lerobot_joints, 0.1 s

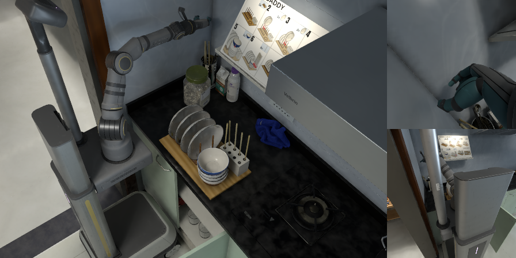R joints -50 35 -46 72 50 10 57, 694 232 1233, 62 73 -30, 74 -67 -7, 22, tips 13 15 105, 13 63 105, 5 37 63. Torso joints 572. Base. Camera -284 -1025 2323, 38 51 -77, 81 -59 0
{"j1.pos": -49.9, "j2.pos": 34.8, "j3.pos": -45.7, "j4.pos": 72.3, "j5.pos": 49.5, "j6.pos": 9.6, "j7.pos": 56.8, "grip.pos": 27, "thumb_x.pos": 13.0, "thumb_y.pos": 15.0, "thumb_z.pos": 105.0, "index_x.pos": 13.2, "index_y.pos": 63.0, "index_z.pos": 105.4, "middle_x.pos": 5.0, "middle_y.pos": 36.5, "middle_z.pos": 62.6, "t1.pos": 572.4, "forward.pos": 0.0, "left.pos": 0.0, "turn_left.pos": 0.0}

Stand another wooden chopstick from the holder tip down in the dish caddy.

{"j1.pos": -43.3, "j2.pos": 38.1, "j3.pos": -39.0, "j4.pos": 68.3, "j5.pos": 50.4, "j6.pos": 12.5, "j7.pos": 52.2, "grip.pos": 13, "thumb_x.pos": 13.0, "thumb_y.pos": 23.7, "thumb_z.pos": 105.0, "index_x.pos": 13.2, "index_y.pos": 54.5, "index_z.pos": 105.4, "middle_x.pos": 4.9, "middle_y.pos": 36.6, "middle_z.pos": 62.6, "t1.pos": 572.4, "forward.pos": 0.1, "left.pos": 0.0, "turn_left.pos": 0.0}
